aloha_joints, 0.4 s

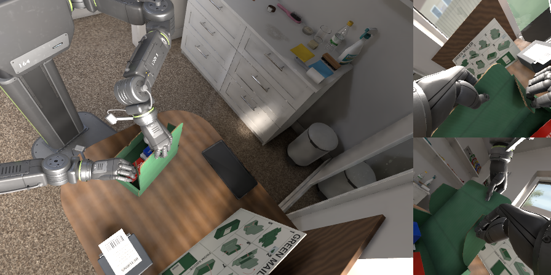R joints 55 55 -78 108 137 15 -69, 573 -96 155, 58 48 -66, 52 42 75, 0, tips 11 36 104, 19 42 105, 4 43 105, -10 43 103, -23 44 92. L joints 98 16 -95 86 57 -65 67, 618 -36 242, 14 -3 -99, -97 22 -15, 0, tips 13 -33 103, 17 -43 106, 5 -41 103, -10 -38 102, -23 -40 92. Torso joints 733. Base. Camera 787 -272 888, -11 51 -86, 81 55 22
[1.711, 0.275, -1.667, 1.494, 0.990, -1.132, 1.174, 0.00, 0.013, -0.033, 0.103, 0.017, -0.043, 0.106, 0.005, -0.041, 0.103, -0.010, -0.038, 0.102, -0.023, -0.040, 0.092, 0.957, 0.951, -1.362, 1.891, 2.384, 0.267, -1.203, 0.00, 0.011, 0.036, 0.104, 0.019, 0.042, 0.105, 0.004, 0.043, 0.105, -0.010, 0.043, 0.103, -0.023, 0.044, 0.092, 0.733, 0.000, 0.000, 0.000]

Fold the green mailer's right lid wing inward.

[1.703, 0.272, -1.672, 1.490, 0.985, -1.127, 1.175, 0.01, 0.014, -0.061, 0.088, 0.016, -0.021, 0.094, 0.004, -0.035, 0.100, -0.010, -0.035, 0.101, -0.023, -0.040, 0.092, 1.076, 0.793, -1.545, 1.960, 2.665, 0.869, -1.423, 0.00, 0.011, 0.039, 0.103, 0.018, 0.041, 0.105, 0.003, 0.041, 0.104, -0.010, 0.043, 0.103, -0.023, 0.044, 0.092, 0.733, 0.000, 0.000, 0.000]
